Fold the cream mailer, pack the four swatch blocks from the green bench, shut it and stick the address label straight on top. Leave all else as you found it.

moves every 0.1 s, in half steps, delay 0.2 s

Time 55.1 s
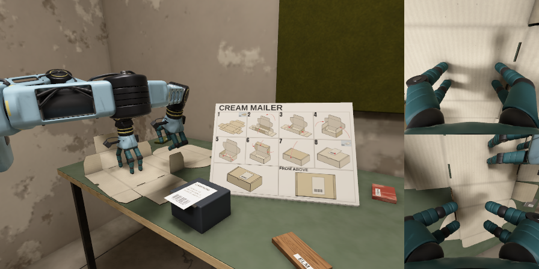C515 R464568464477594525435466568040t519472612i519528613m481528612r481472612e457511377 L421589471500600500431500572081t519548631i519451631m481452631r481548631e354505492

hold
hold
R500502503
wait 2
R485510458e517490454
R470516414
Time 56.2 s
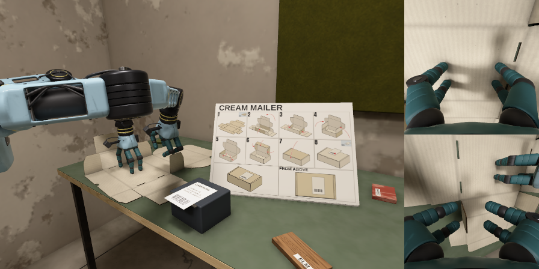C515 R458572448478594526435466568040t519472612i519528613m481528612r481472612e461510359 L421589471500600500431500572081t519548631i519451631m481452631r481548631e354505492

R443540377
R443546379
R443558387
R446568400
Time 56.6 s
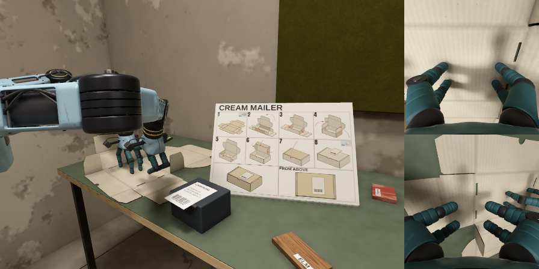C515 R448578426478594526435466568040t519472612i519528613m481528612r481472612e460512337 L421589471500600500431500572081t519548631i519451631m481452631r481548631e354505492

R458570431
R471562464
R479542493
R482522509
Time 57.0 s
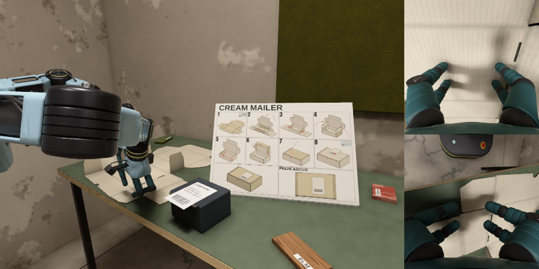C515 R441589412477594525435466568040t519472612i519528613m481528612r481472612e457516326 L421589471500600500431500572081t519548631i519451631m481452631r481548631e354505492

R482508519e509498524
R482502522e509494521
R485502517
hold
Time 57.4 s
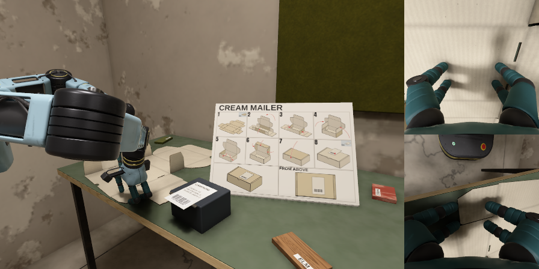C515 R438592414477594525435466568040t519472612i519528613m481528612r481472612e458516329 L421589471500600500431500572081t519548631i519451631m481452631r481548631e354505492

hold
hold
R495498507
R495492507
R495484507
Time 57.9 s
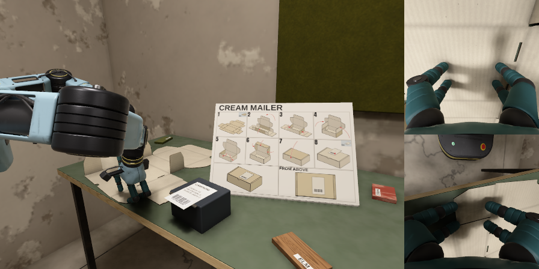C515 R437592415477594524435466568040t519472612i519528613m481528612r481472612e458516330 L421589471500600500431500572081t519549631i519452631m481453631r481548631e354505492

R495474509
R488460514t500501499
R483450521r500501499
R475444530
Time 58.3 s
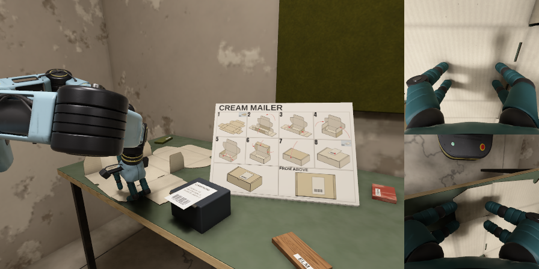C515 R437589415477594525435466568041t519471613i519528613m481528612r481471613e458515330 L421589471500600500431500572081t519549631i519452631m481453631r481548631e354505492

R467446536
R461454544
R456466550t500501499r500501499
R451478554
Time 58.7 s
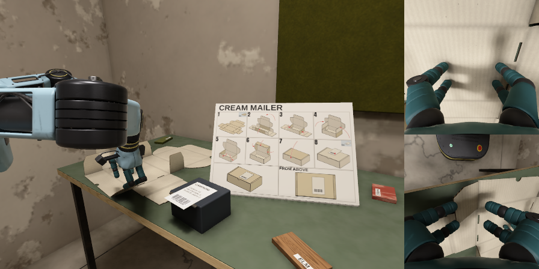C515 R434580418477594524435467568040t519472612i519528613m481528612r481472612e459512332 L421589471501600500431500572081t519549631i519452631m481453631r481548631e354505492

R449488555e512488560
R451502557t500498502r500498502e510490564
R451514554
R456528550t500497503r500497503
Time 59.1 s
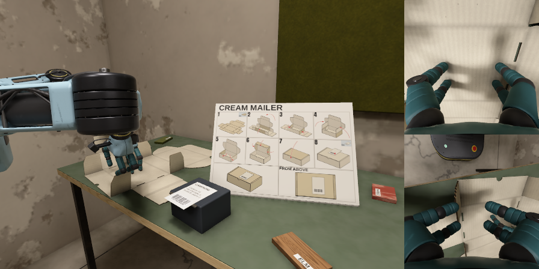C515 R427574426477594524435467568038t519474610i519528613m481528612r481474610e461510341 L421589471500600500431500572081t518549631i519452631m481453631r481548631e354505492

R460542547t500496503r500496503
R469558538t500494503r500494503
R478568527t500493504r500493504
R488566517r500493503
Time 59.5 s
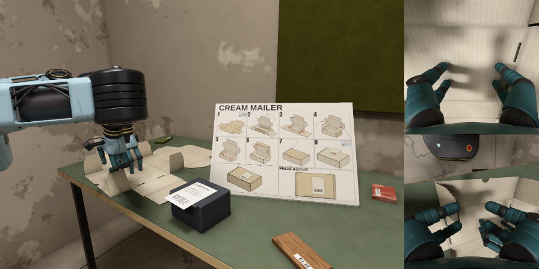C515 R418578435477594524435467568035t519477610i519528613m481528612r481477610e462511356 L421589471500600500431500572081t518548631i519451631m481452631r481549631e354505492

R492554512t500499500r500497501
R495542507r500501499
R497532502t500501499
R502514499t500501499r500501499
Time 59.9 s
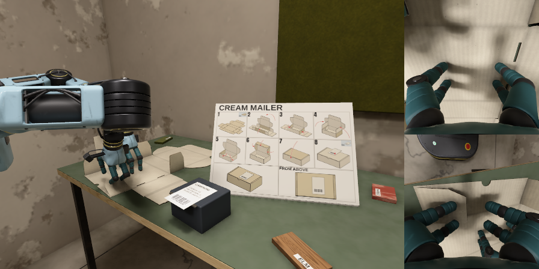C515 R416587438477594524435466568042t519470614i519528613m481528612r481470614e461515359 L421589471500600500431500572081t518548631i519451631m481452631r481549631e354505492

R503500498
R509472493
R518446484e504472463
R532428470t500499501e502464442 Le504510499
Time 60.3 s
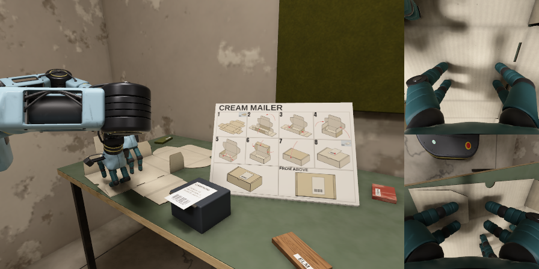C515 R416590437477594524435466568039t519473612i519528613m481528612r481473612e461516358 L421589471500600500431500572081t518548631i519451631m481452631r481549631e354505492

R542424459t500499501e500464429
R542420456
R535420464
R521442478t500501499
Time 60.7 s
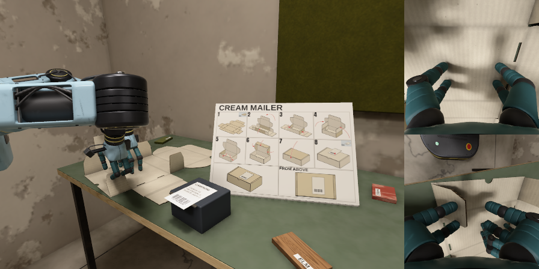C515 R420579433477594525435466568040t519471613i519528613m481528612r481472612e462511351 L421589471500600500431500572081t518548631i519451631m481452631r481549631e354504492

hold
hold
hold
R501500502
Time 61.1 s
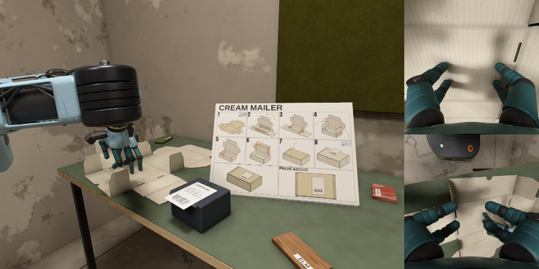C515 R425569428477594525435465568040t519472612i519528613m481528612r481472612e461508342 L421589471500600500431500572081t518548631i519451631m481452631r481549631e354505492

hold
hold
R524506491
R563514476
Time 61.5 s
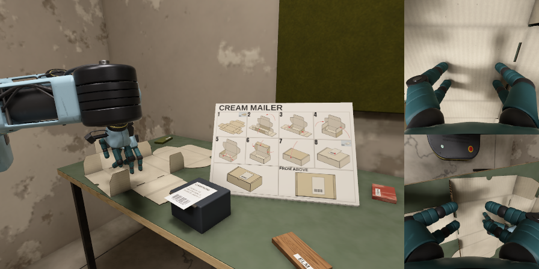C515 R425568428477594525435466568040t519472612i519528613m481528612r481472612e461508342 L421589471500600500431500572081t518548631i519451631m481452631r481549631e354505492

R595522463
R614526461
R620532468
R621536478
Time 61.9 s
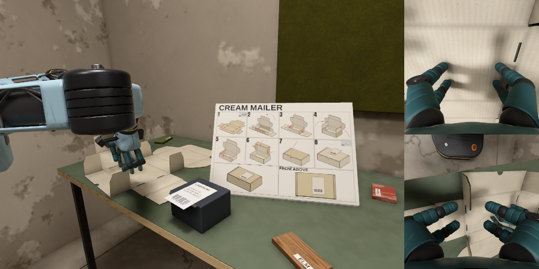C515 R438571422476594525435465568040t519472612i519528613m481528612r481472612e459510334 L421589471500600500431500572081t518548631i519451631m481452631r481549631e354505492

R623540487
R623542492
R614552489e506510518
R598566481e504512515
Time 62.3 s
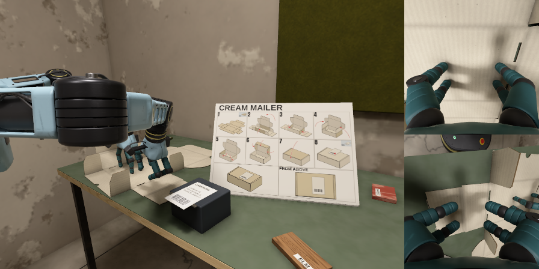C515 R457577419476594525436465568040t519472612i519528613m481528612r481472612e459512331 L421589471500600500431500572081t518548631i519451631m481452631r481549631e354505492

R569572481
R538566487
R510548500
R501532504t500499500
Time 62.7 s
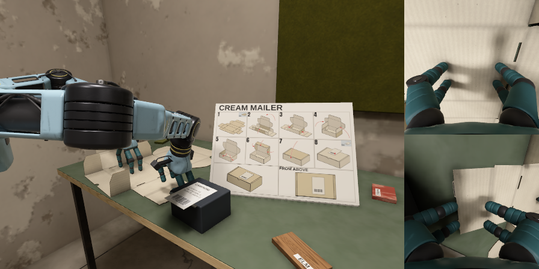C515 R472587416475594525435465568039t519473612i519528613m481528612r481473612e459514334 L421589471500600500431500572081t518548631i519451631m481452631r481549631e354505492

R493518511
R485508517t500498500
R484502518r500499500
R488500514t500499500
